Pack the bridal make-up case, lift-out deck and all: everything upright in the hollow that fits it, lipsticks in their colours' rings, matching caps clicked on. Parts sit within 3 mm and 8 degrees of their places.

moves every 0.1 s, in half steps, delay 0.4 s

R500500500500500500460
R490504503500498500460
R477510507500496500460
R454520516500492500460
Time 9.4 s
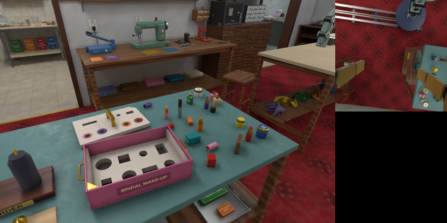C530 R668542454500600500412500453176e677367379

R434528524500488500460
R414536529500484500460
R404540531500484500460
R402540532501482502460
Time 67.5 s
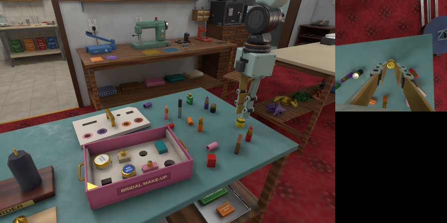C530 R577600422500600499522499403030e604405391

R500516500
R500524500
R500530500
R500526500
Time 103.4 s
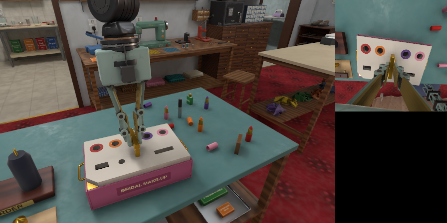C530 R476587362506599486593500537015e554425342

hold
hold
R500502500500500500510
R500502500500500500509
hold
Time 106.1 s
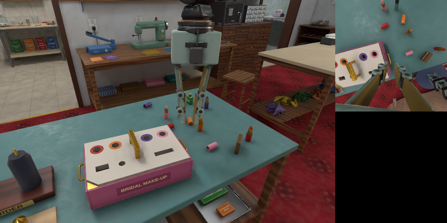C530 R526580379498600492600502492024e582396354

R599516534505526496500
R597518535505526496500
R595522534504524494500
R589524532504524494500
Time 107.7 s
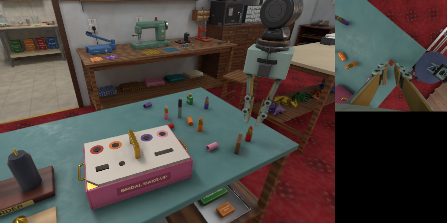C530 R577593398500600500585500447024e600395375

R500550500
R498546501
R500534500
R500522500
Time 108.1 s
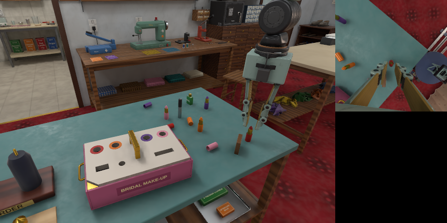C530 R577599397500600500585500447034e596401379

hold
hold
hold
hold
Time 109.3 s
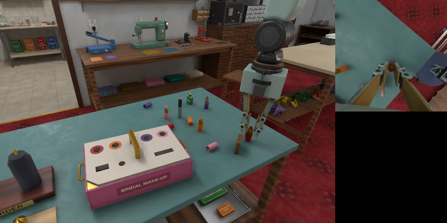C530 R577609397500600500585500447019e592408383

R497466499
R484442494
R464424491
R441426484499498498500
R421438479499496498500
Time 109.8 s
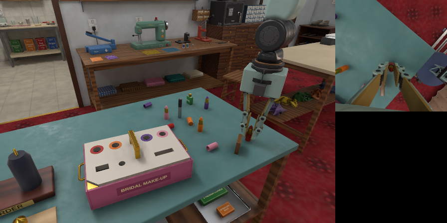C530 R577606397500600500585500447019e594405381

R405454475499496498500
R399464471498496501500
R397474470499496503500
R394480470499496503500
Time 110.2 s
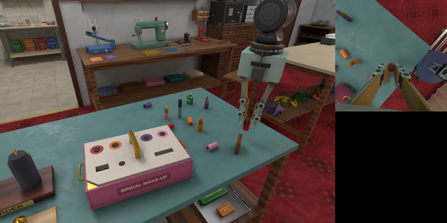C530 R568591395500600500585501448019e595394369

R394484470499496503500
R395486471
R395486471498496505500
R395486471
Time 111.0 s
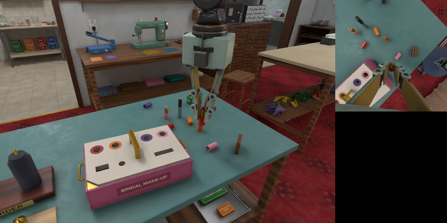C530 R520580382501600500588499453019e578398350

R395486471499496503500
R395488471500496504500
R395488471500496504500
R392488470500496504500
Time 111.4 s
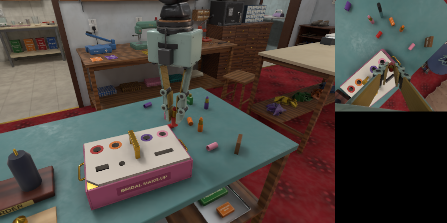C530 R501577377501600500589499455019e569405344

R392496470500496504500
R395506471
R400522473500496504500
R410538475
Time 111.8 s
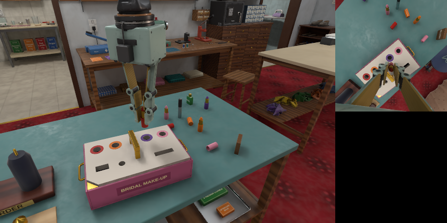C530 R475573369502600500591498458019e559414338

R434552483501498506500
R460556491
R483546497
R494532501
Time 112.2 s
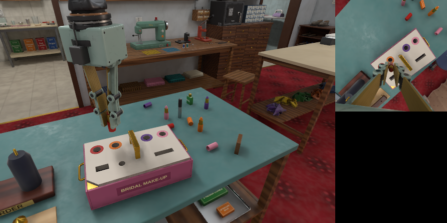C530 R454577363503600499592497460019e548431334

R501516502
hold
hold
R500500500
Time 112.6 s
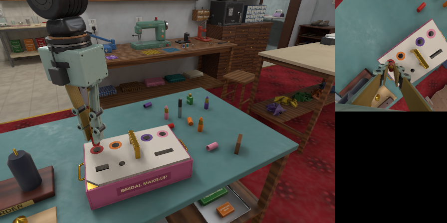C530 R448585362501600500592499461019e544440334

R500502500
R500504500
R500508500
R498512501
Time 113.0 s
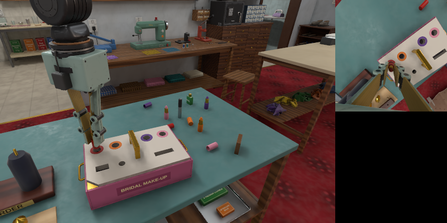C530 R448587362499600500592500461019e544439334

R500512500
R500512500
R500510500
R500512500
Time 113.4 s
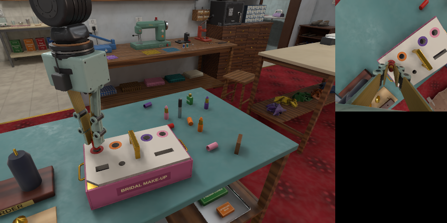C530 R448588362500600500592500461019e543440334

R500512500
R500512500
R500510500
hold
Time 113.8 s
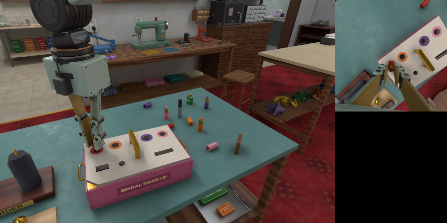C530 R448591362500600500592500461019e543442334

hold
hold
R500500500500500500510
hold
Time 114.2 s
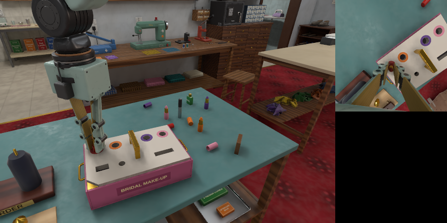C530 R448593362500600500592500461019e542443334

hold
hold
hold
hold
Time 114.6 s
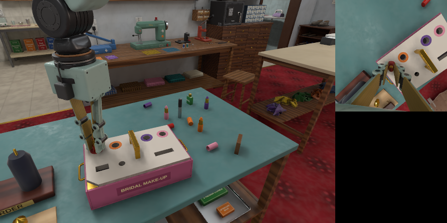C530 R448593362500600500592500461030e542443334

R500486500
R500468500
R500444500
R501432502
R510434506
R521450512499504498500
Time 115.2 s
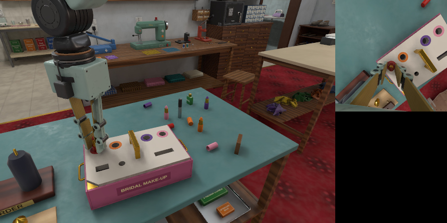C530 R448590362500600500592500461030e543441334

R545470529499508498500
R570486544499510498500
R585496552499510498500
R591504554499512498500
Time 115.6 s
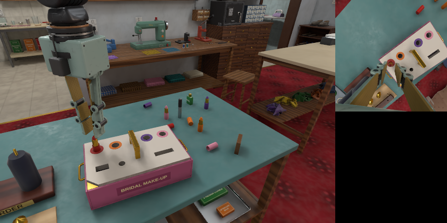C530 R451576364499600500591501459030e548431334

R591512554499512498500
R592514555501512497500
R592516555500514496500
R591516554500514496500
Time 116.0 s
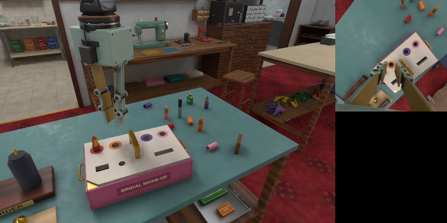C530 R467575374499600500588501452030e557420340

R589518554500512496500
R589518554501512497500
R591518554501512497500
R592518555500512496500
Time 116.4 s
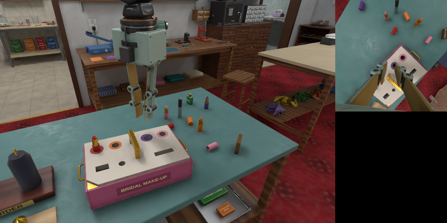C530 R487579385499600500583501444030e565413349

R591518554500512496500
R589520554501514497500
R585522552501512497500
R582524549501510497500
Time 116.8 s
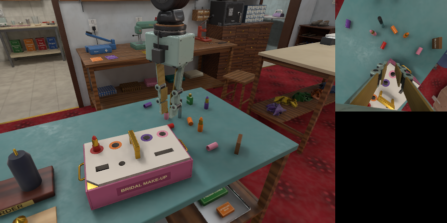C530 R507583397499600500577501437030e573408358

R569526542501510497500
R553526532501508497500
R534524519
R516518510501502497500
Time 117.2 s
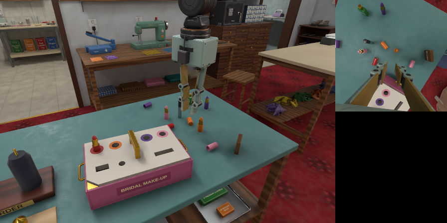C530 R525588408499600500571501430030e582407368

R506510504
hold
hold
hold
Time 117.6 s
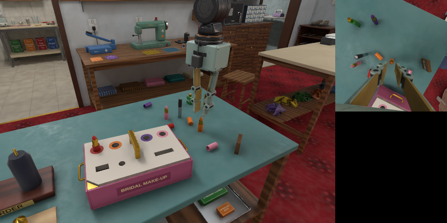C530 R534593413499600499568500427030e584409374

R499510498500500500504
R499524498
R500540500
R500548500
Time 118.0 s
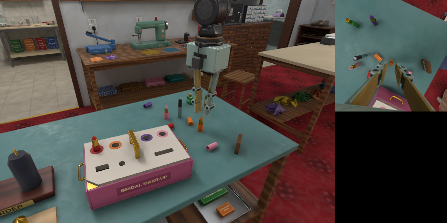C530 R534593413500600500568500427030e584409374

R500550500
R500544500
R502534499
R500522500
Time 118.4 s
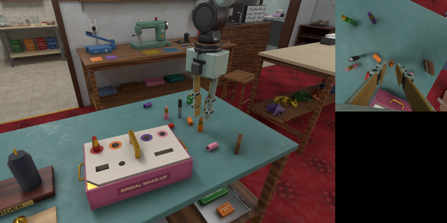C530 R534602413500600499568499427034e581414376

R500510500
hold
hold
R500500500500500500479
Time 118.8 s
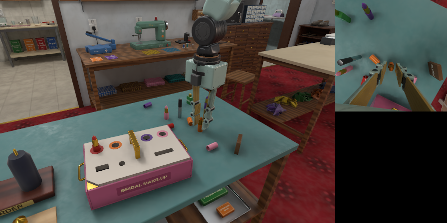C530 R534608413500600499568499427034e578420378

hold
hold
hold
hold
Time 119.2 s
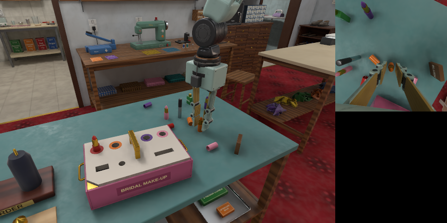C530 R534609413500600500568500427032e578420378

R500500500500500500492
R500498500
R500486500
R496470497
R484450490
R468436480499502498500
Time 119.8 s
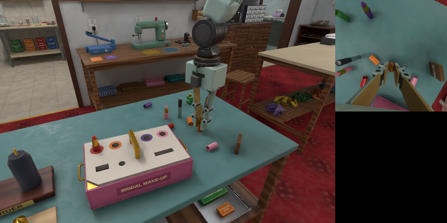C530 R534609413500600500568500427019e578420378

R447436468
R430446456499502498500
R422458449499504498500
R416462447
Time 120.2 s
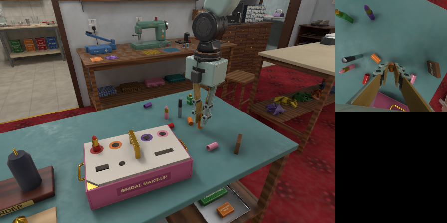C530 R532601412499600500568500427019e580413374

R416466447499502503500
R416468447499504503500
R418468446
R416468447499502503500
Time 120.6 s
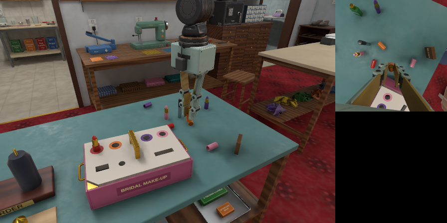C530 R517589402501600500566499425019e574410362

R416468447499504503500
R417468449
R416468447499502503500
R416468447499504503500
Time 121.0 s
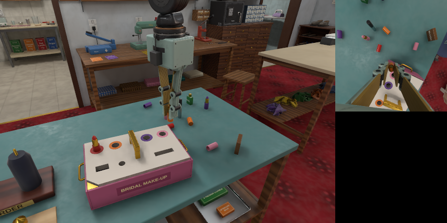C530 R498582391501600500565499424019e568411352

R416476447499504503500
R417492449
R427522456499502503500
R442546464499504503500
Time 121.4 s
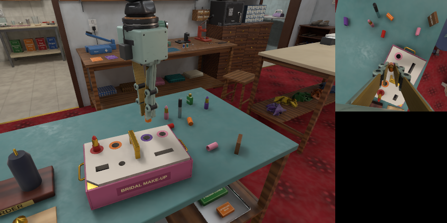C530 R480575380501600500563499422019e562414343

R467560478
R484558490
R495544498
R500530500
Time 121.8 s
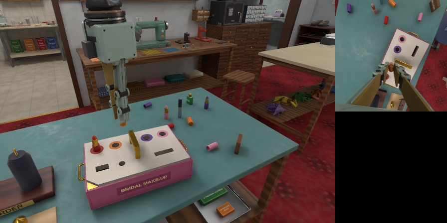C530 R463577368502600500560498420019e552425337

R501512502
R501502502
hold
hold
